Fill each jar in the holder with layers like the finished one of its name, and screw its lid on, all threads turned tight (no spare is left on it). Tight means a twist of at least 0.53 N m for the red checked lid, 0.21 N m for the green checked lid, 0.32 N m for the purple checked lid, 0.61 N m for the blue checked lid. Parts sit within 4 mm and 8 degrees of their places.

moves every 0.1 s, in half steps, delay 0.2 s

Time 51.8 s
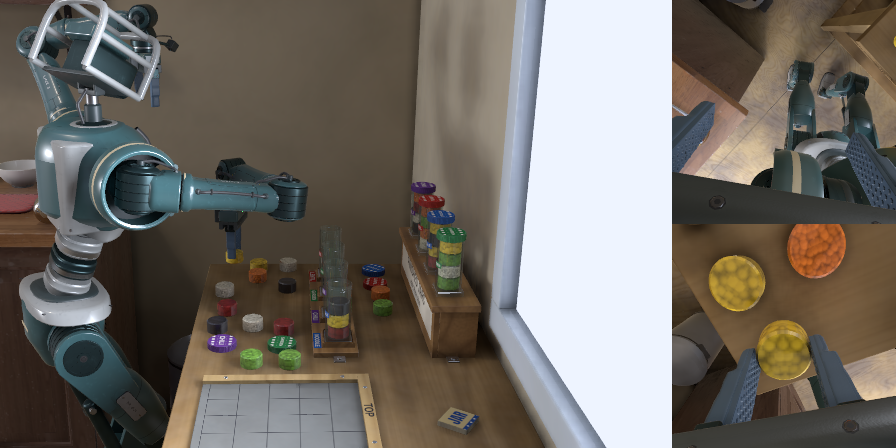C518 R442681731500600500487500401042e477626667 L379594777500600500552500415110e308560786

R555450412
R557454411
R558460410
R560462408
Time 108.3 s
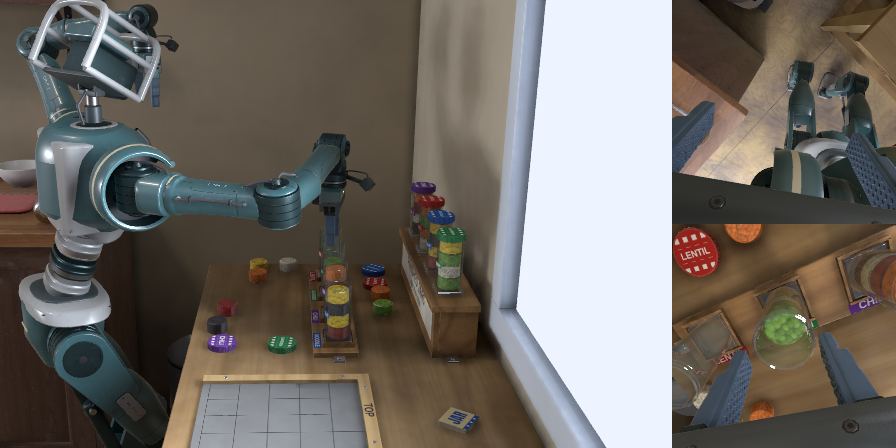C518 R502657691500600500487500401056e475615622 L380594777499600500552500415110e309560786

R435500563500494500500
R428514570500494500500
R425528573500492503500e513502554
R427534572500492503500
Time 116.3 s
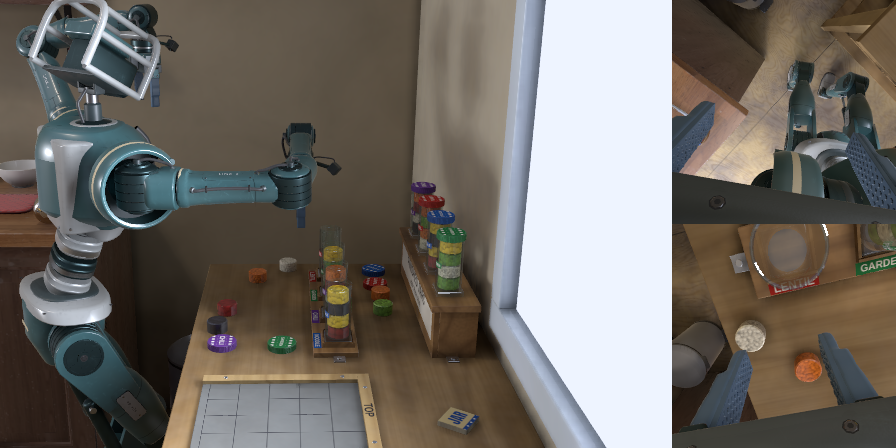C518 R482661727500600499505499400056e480614650 L379594777499600500552500415110e308559787

R475588543
R486584524
R494564512
R497546505501500502500
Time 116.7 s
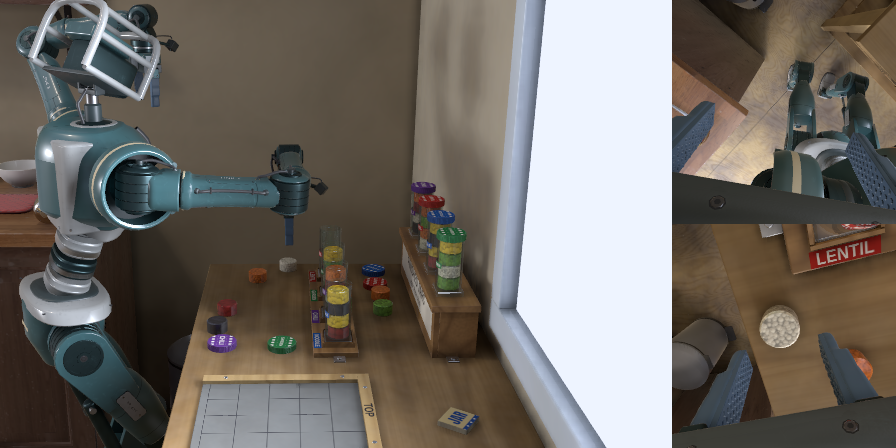C518 R475677738500600499505499400056e478621663 L379594777499600500552500415110e308559787

R498522501
R502508499
hold
hold
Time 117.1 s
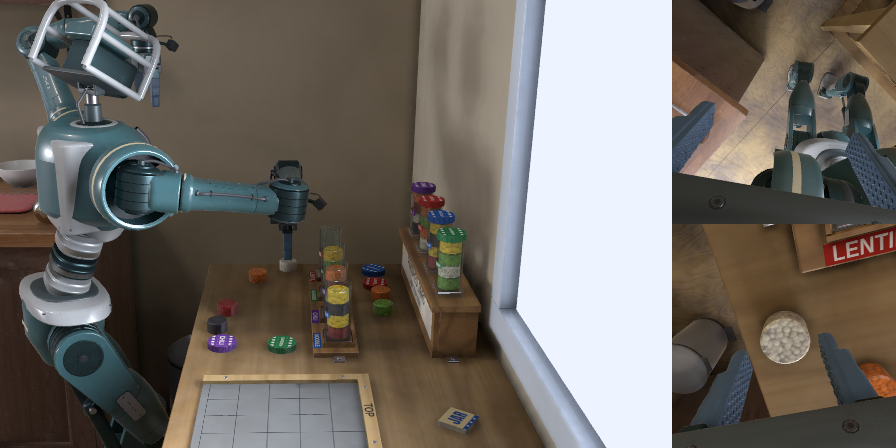C518 R474686740500600500505500400056e478626665 L379594777499600500552500415110e308559787

R500512500
R499526498
R499528498
R500518500
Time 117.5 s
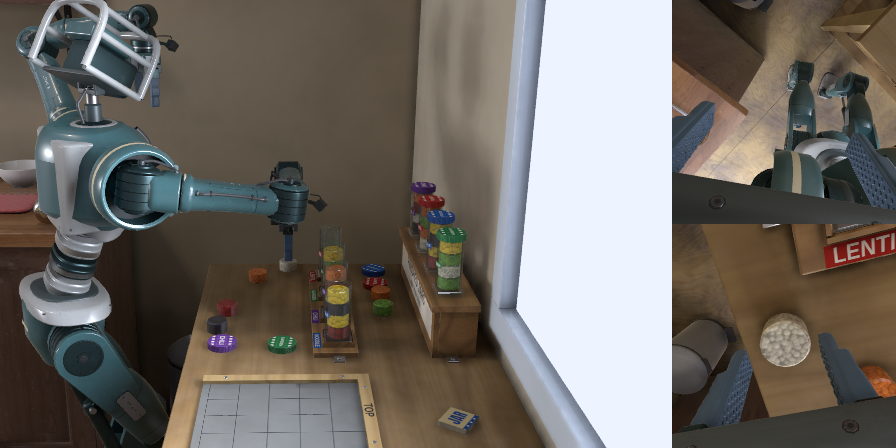C518 R474687739500600500505500400056e478627664 L379594777499600500552500415110e308559787

hold
R500502500
hold
hold
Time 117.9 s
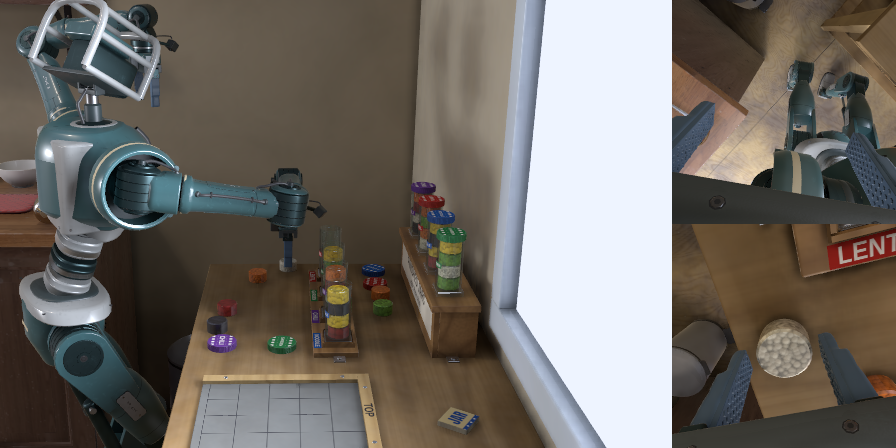C518 R474691739500600500505500400056e477629664 L379594777499600500552500415110e308560787

R500500500500500500484
hold
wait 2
R500486500
R502464499
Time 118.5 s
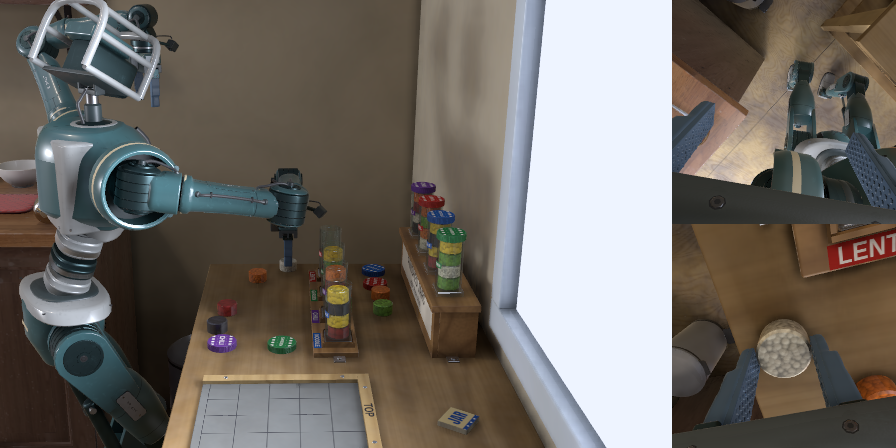C518 R474691739500600500505500400043e477629664 L379594777499600500552500415110e308560787

R503434497
R508410494
R514394489
R522390482
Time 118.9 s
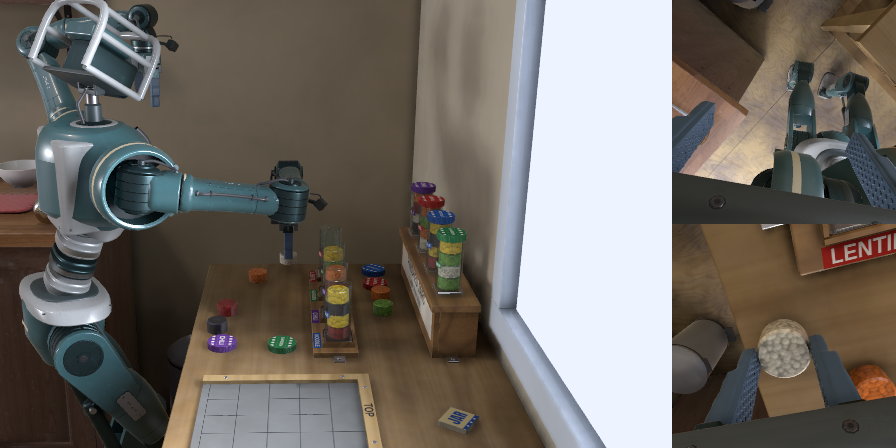C518 R475684739500600500505500400042e478625664 L379594777499600500552500415110e308560787

R534396475
R549404466
R563420457
R577440449
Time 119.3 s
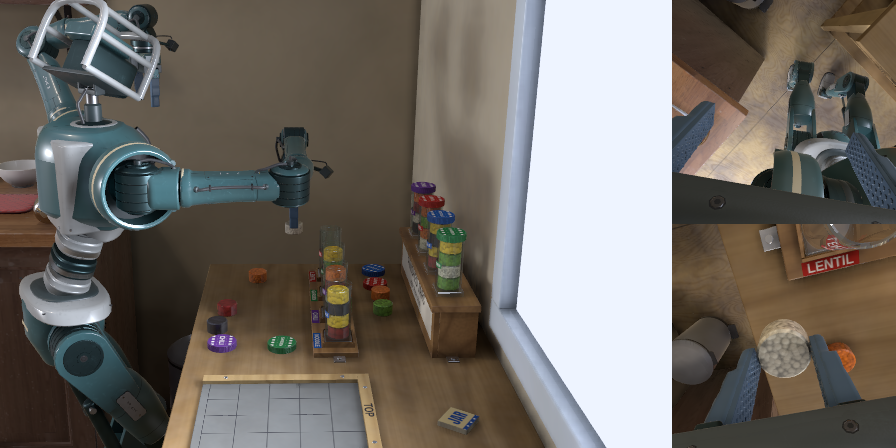C518 R479661736500600500505500400042e479615661 L379594777499600500552500415110e308560787

R580466446499500498500
R574494451
R554516465
R529532482
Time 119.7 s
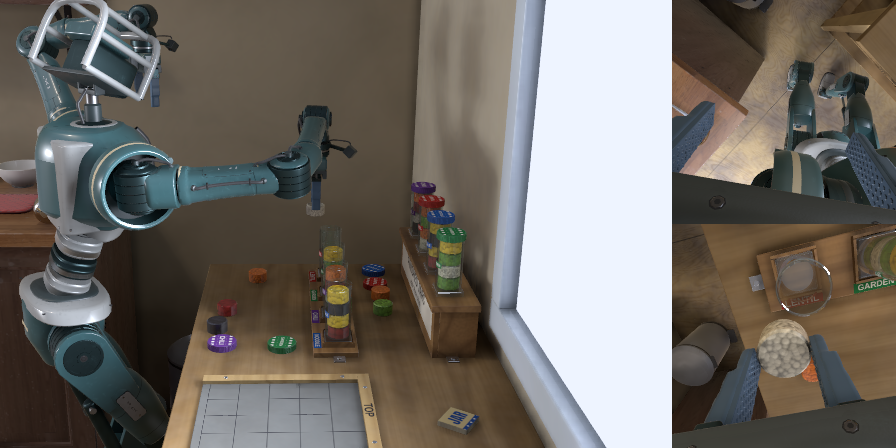C518 R494648725500600500505500400042e480609654 L379594777499600500552500415110e308560787

R511528494
hold
R502504499
R500500500
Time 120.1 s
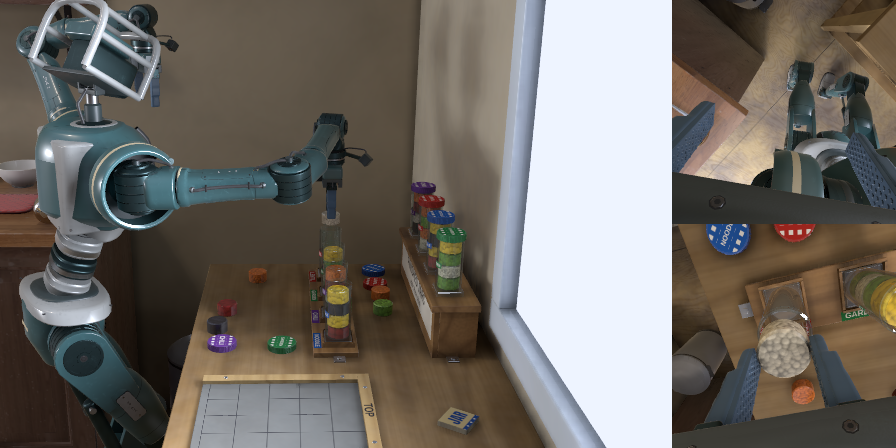C518 R502653720500600500505500400042e480611650 L379594777499600500552500415110e308560787

hold
R498508501
R498524501
R499532498
R500530500
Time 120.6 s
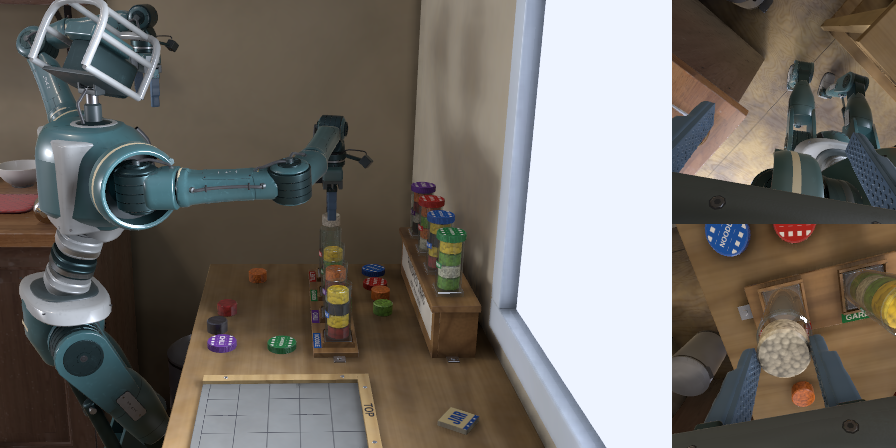C518 R502654720500600500505500400042e480612650 L379594777500600500552500415110e308560787

R500520500
hold
hold
hold
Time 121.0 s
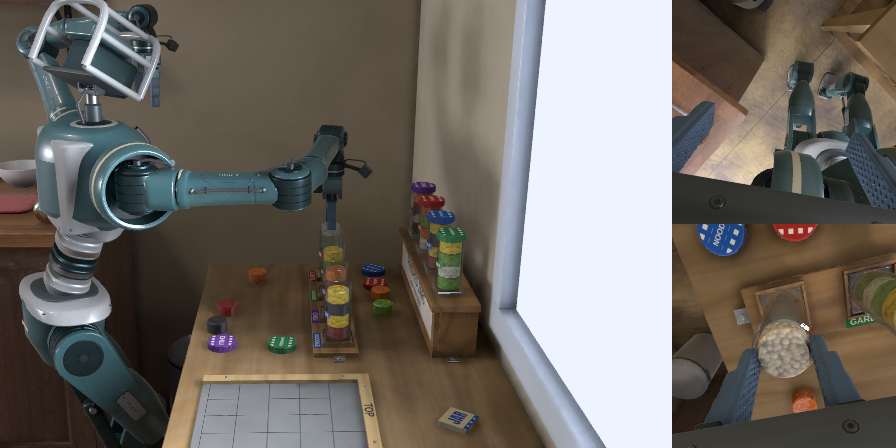C518 R502660720500600499505499400042e480614649 L379594777499600500552500415110e308560787

R500500500501500502514
hold
hold
hold
R503490497
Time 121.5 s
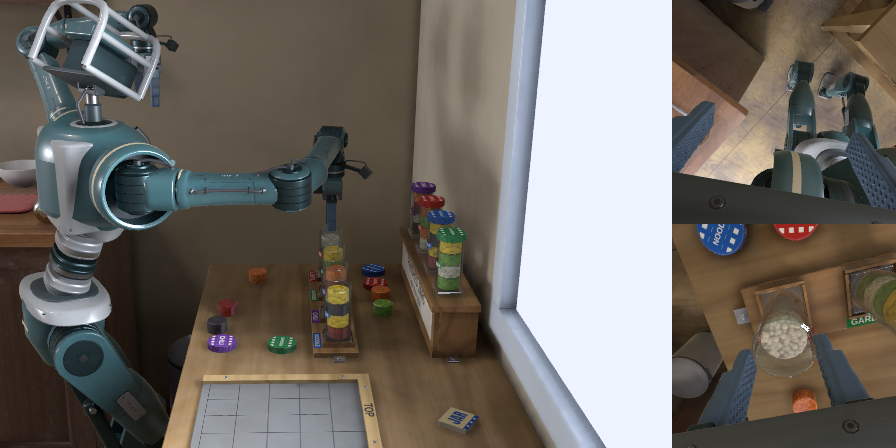C518 R502660720500600500505500400053e480615649 L379594777499600500552500415110e308560787

R509474492500502497500
R525468477500508497500
R547478457499514496500
R566498442499520496500
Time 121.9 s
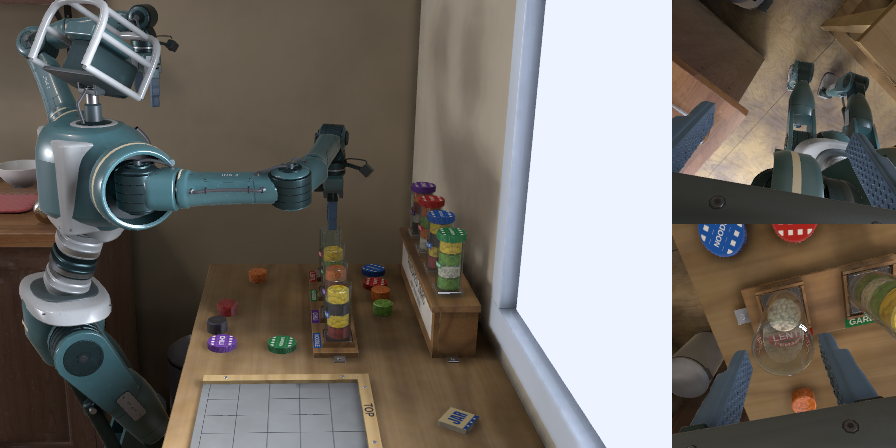C518 R502658720500600500504500400056e480614649 L379594777499600500552500415110e308560787

R576518434498522494500
R577534433498524494500
R576548434498524494500
R567564443499524493500
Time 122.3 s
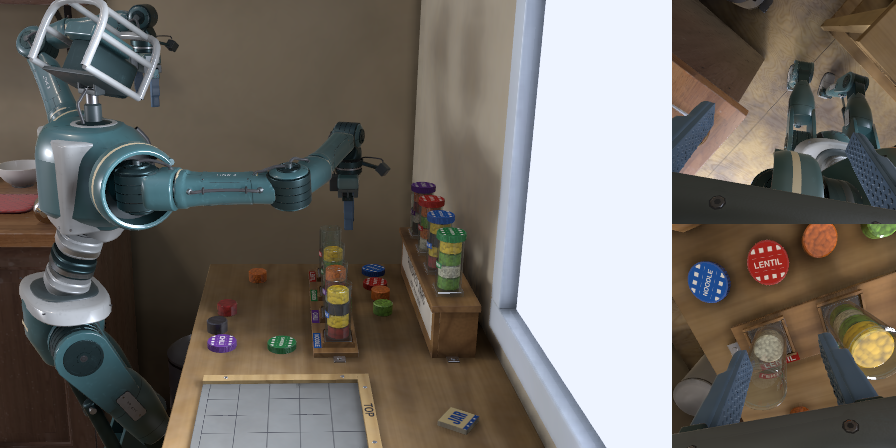C518 R515656709503600499491499400056e480613643 L379594777499600500552500415110e308560787

R557578452499524493500
R542586463499524493500
R528582477499522493500
R516570487501516494500
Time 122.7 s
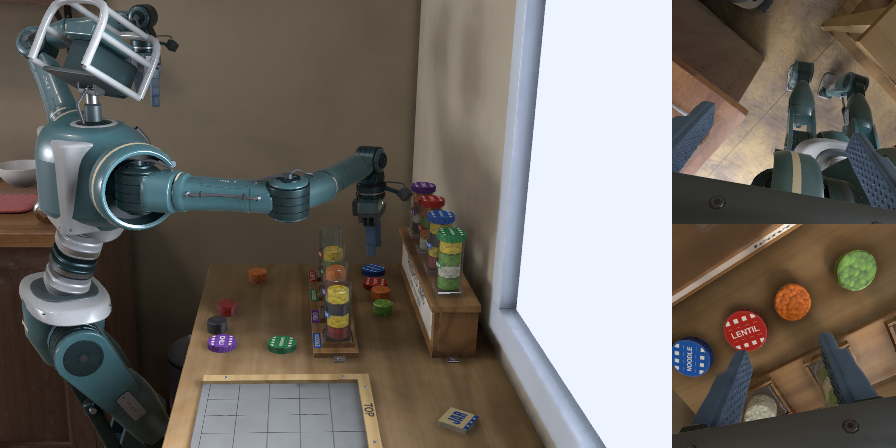C518 R529669696507600497474499403056e479618638 L379594777500600500552500415110e308560787

R506552495500510497500
R502532499
hold
hold
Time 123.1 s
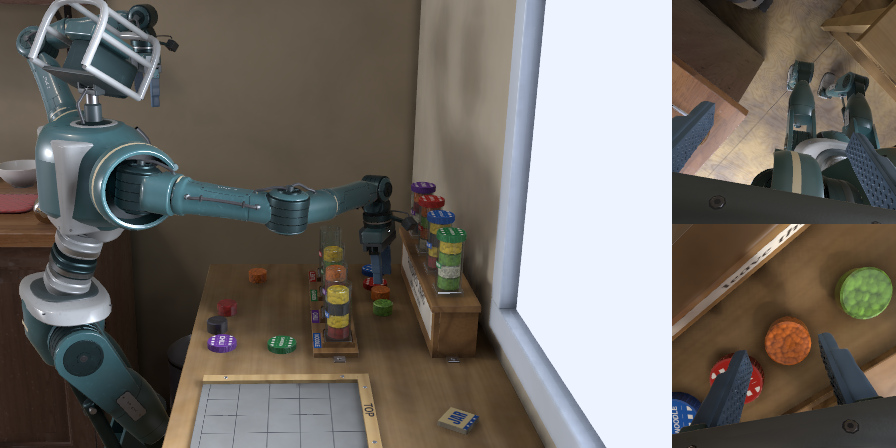C518 R533684693510599496462500407056e479624637 L379594777500600500552500415110e308560787

hold
R500500500
hold
R496506498
R492510499
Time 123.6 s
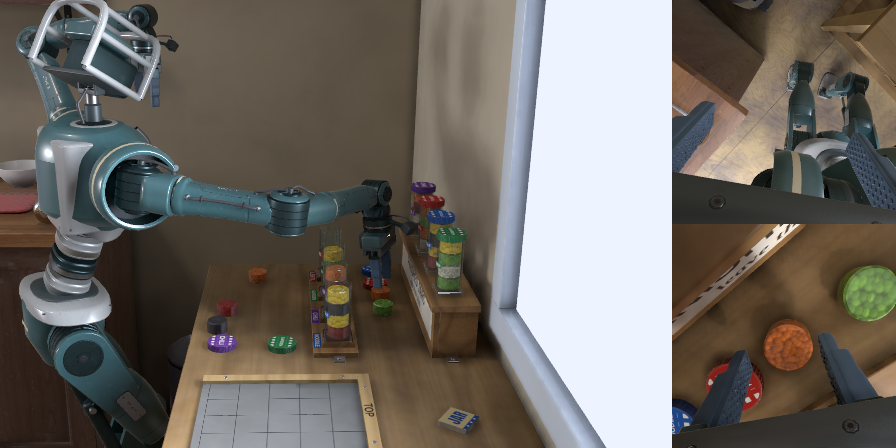C518 R533686693511599496462500408056e479625638 L379594777499600500552500415110e308560787

R493516498
R497520500
R500524500
R501522502
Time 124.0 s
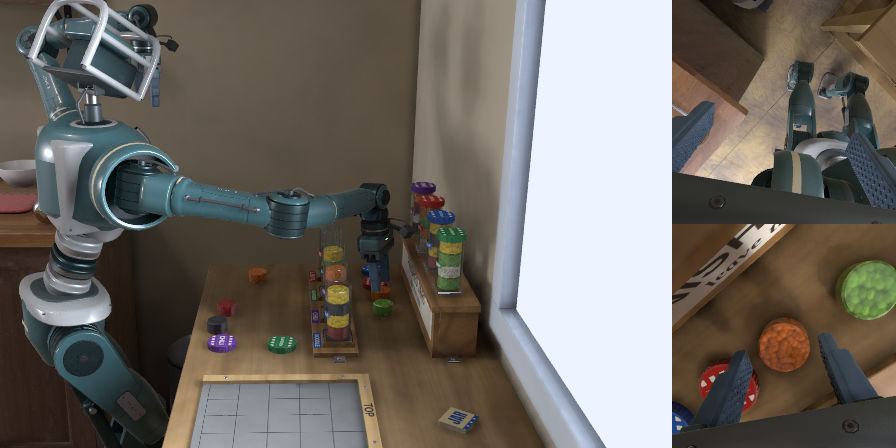C518 R531688693511599495462500408056e479625637 L379594777499600500552500415110e308560787

hold
R500504500
hold
hold
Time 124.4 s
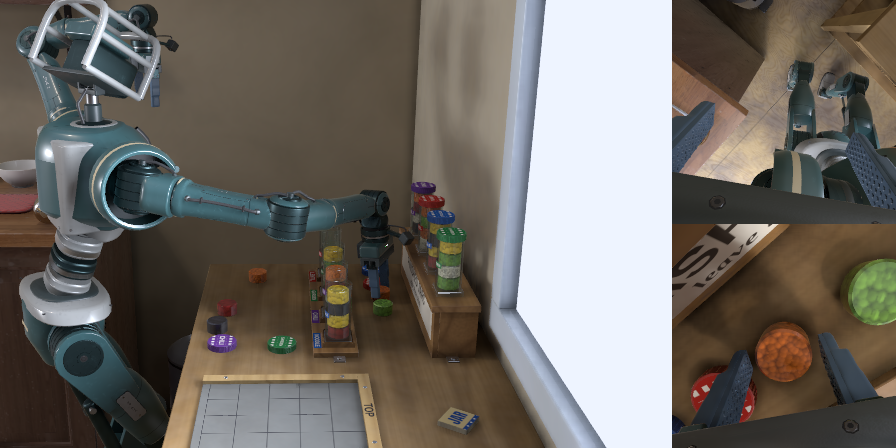C518 R531692693511599496462500408056e479627637 L379594777499600500552500415110e308560787

R500500500500500500484
hold
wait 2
R498490501
R498470501
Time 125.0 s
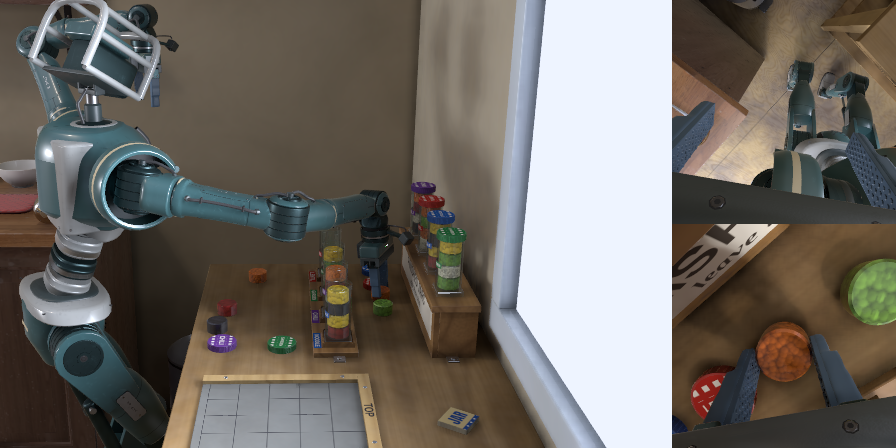C518 R531692693511599495462500408043e478627637 L379594777499600500552500415110e308560787

R495442504
R491420508500498500500
R483406514499496498500
R475404520499496498500e503456500
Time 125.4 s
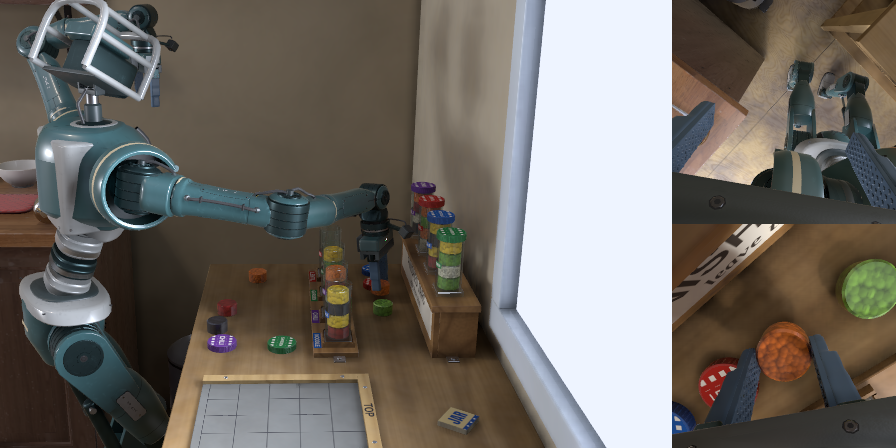C518 R531686693511599496462500408042e479625637 L380594777499600500552500415110e308560787

R465408530500496500500e502458506
R457416539500496500500e501460514
R448426547500496500500e503470523
R440436553500496500500e503472529
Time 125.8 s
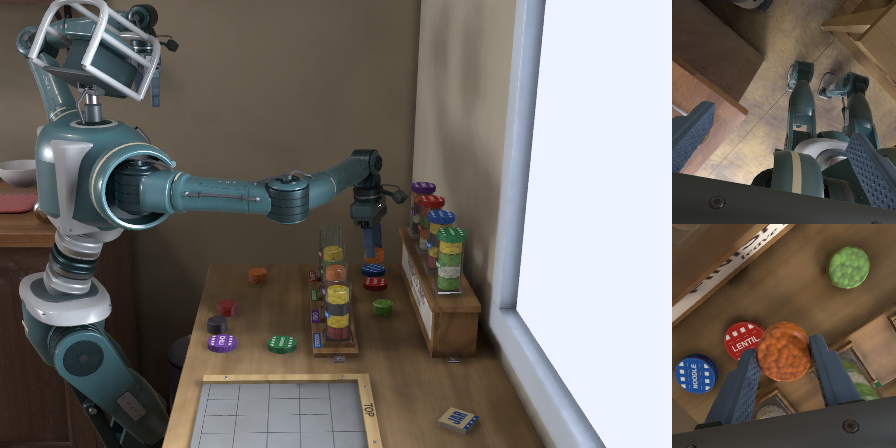C518 R526666697512599496464500407042e479616637 L379594777499600500552500415110e308559787

R434448558500496500500
R430460563498496501500
R434476561498496501500
R443496551500496500500
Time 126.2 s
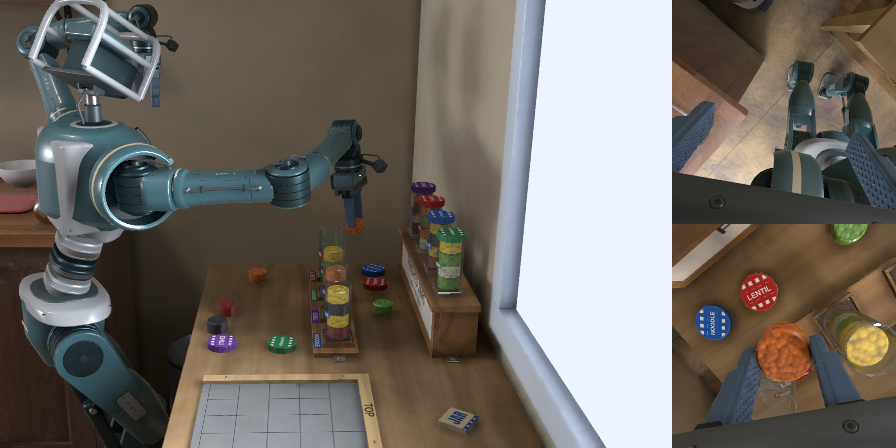C518 R514652708512599496467501406042e480610642 L379594777499600500552500415110e308560787

R459514535
R479524519501498502500
R492524509
hold
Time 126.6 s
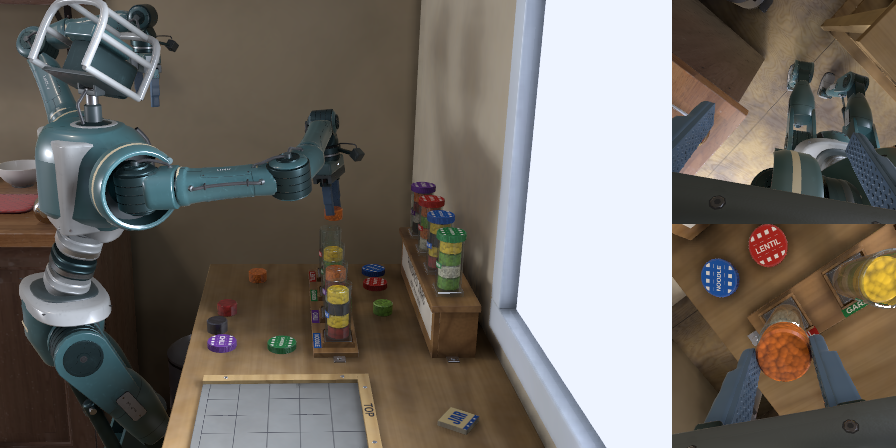C518 R503650719512599496469500405042e480609649 L379594777499600500552500415110e308560787

hold
hold
hold
R503516500
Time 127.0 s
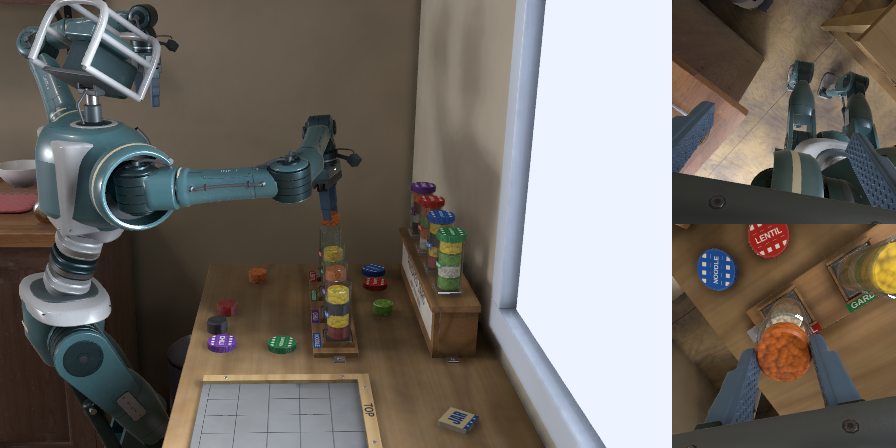C518 R501653720512599497470500405042e480610650 L379594777499600500552500415110e308560787

R503530500
R502532499
R500524500
hold
R500504500
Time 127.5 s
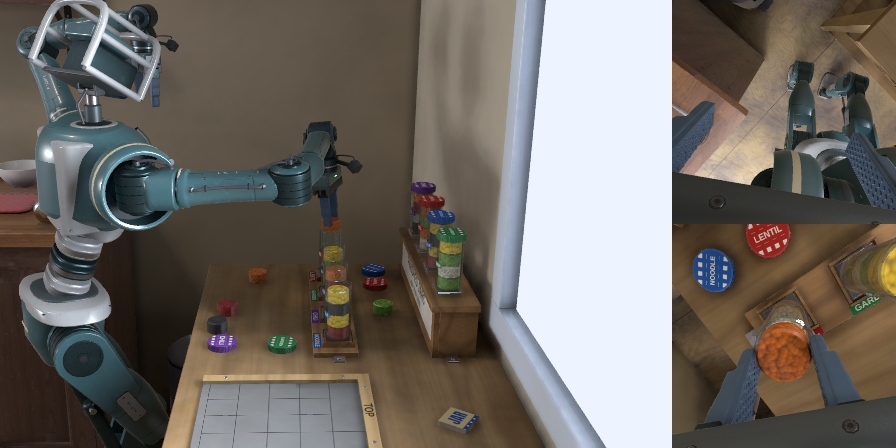C518 R502658720512599497470500405042e480612649 L379594777499600500552500415110e308560787

R500500500
hold
R500500500500500500514
hold
hold
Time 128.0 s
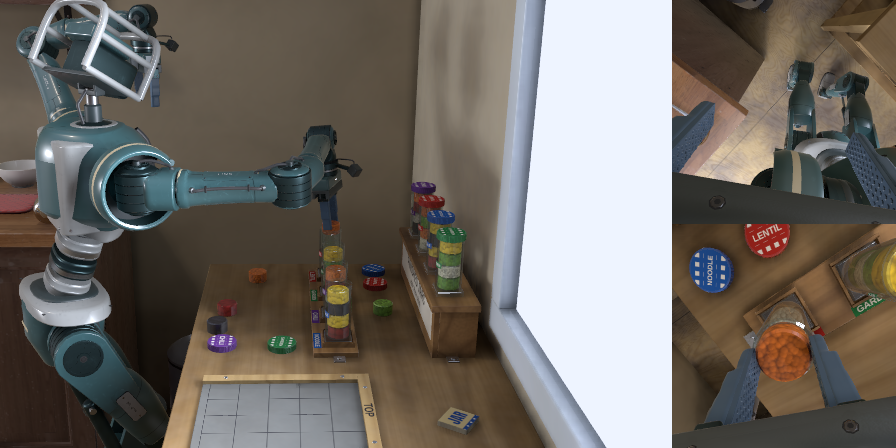C518 R502659720512599497470500405042e480613649 L379594777499600500552500415110e308560787

hold
R500496500
R503480495
R510462484500498500500
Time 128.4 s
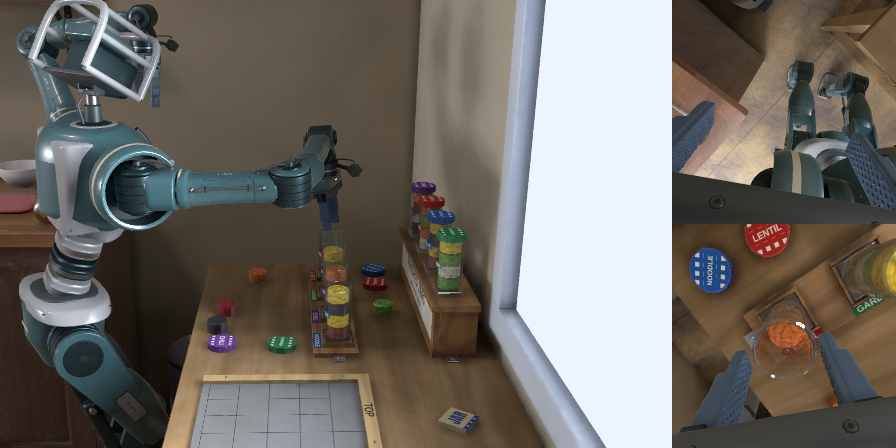C518 R502659720512599497470500405056e480613649 L379594777499600500552500415110e308560787

R526462459500492503500
R540474435499488506500
R553496416499486506500
R557514408501486504500
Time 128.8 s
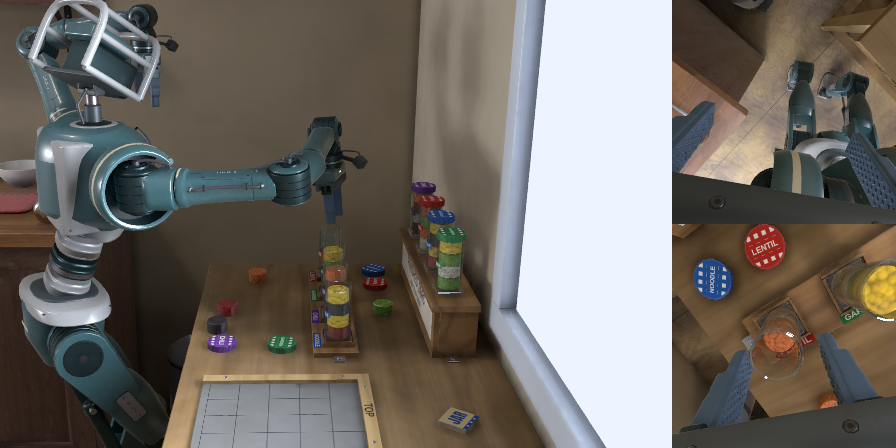C518 R505653715511599497474500404056e480611646 L379594777500600500552500415110e308560787

R559528407501484504500
R558536410499484506500
R555546412499484506500
R553554416501484504500
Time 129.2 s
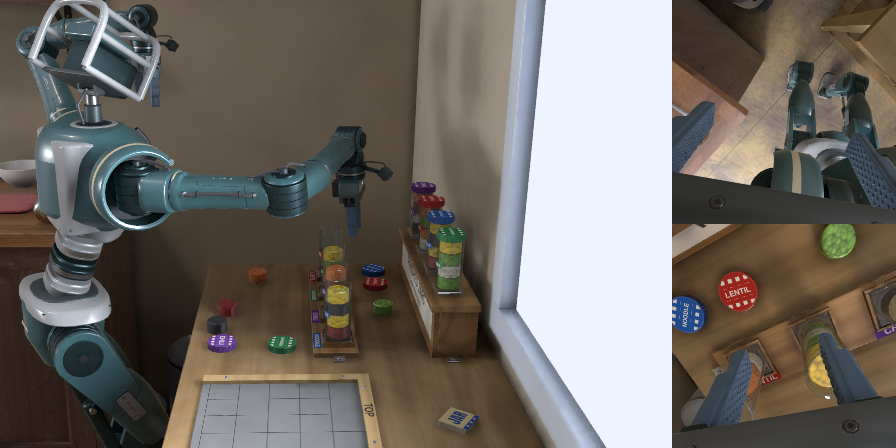C518 R517656696507600498484500401056e478613632 L379594777500600500552500415110e308560787

R548566423501484504500
R544578434501484504500
R532584451501486504500
R521580468500488503500
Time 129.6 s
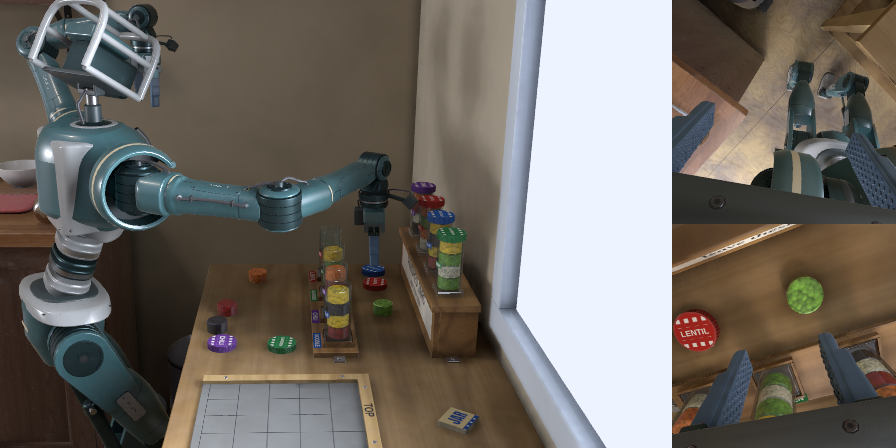C518 R528669678503600500496500400056e476617624 L379594777500600500552500415110e308560787

R509564485500492503500
R505546496501494502500
R503522500
R500508500
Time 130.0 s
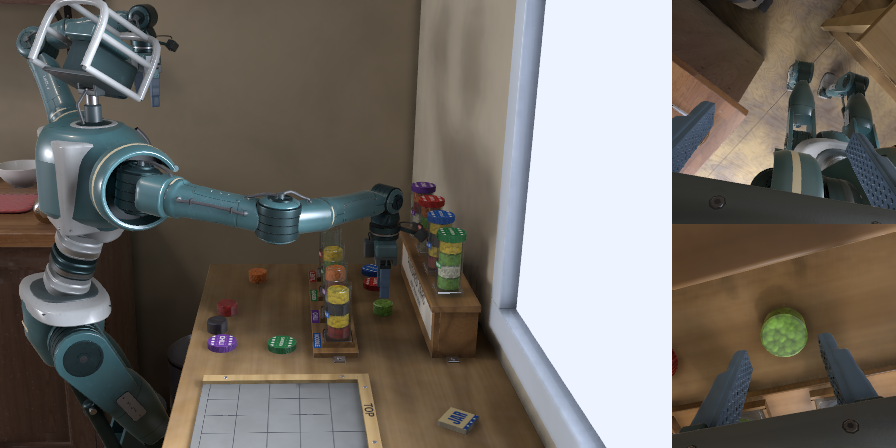C518 R531684672500600500503500400056e475623622 L379594777500600500552500415110e308560787

hold
hold
R500512500
R500526500
R500530500
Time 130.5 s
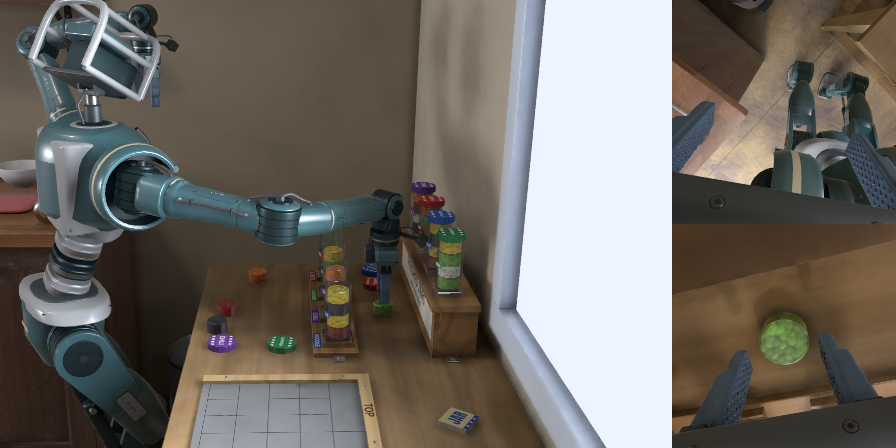C518 R531686672500600500505500400056e475624623 L379594777500600500552500415110e308560787

R500524500
R500514500
hold
hold
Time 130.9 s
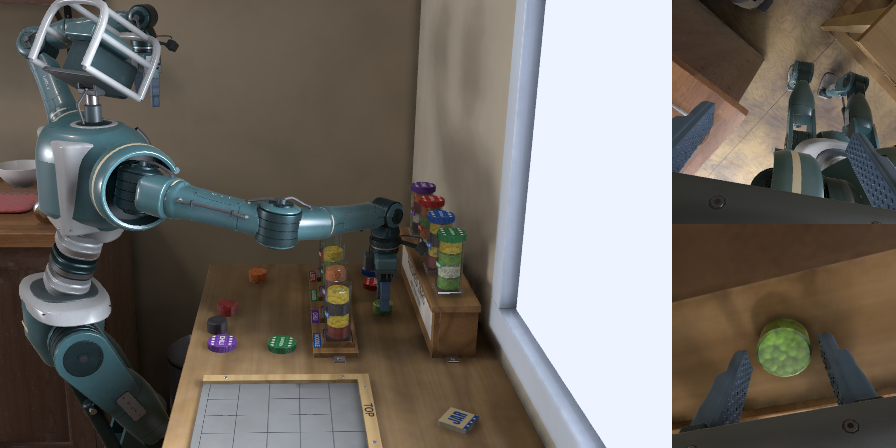C518 R531691672500600500504500400056e475626623 L379594777499600500552500415110e308560787

hold
R500500500500500500484
hold
hold
hold
